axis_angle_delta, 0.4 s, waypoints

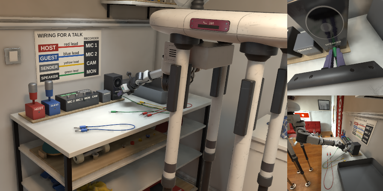R 864 -250 59, 78 1 -62, 1 -100 -1, 11. Base. Camera -467 974 600, 65 -71 -29, -73 -69 5

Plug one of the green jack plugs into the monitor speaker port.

position: 0.5 0.0 0.2; rotation: 0.02 1.00 0.02 6.4; gripper: 0.0
base: 0.0 0.0 0.0
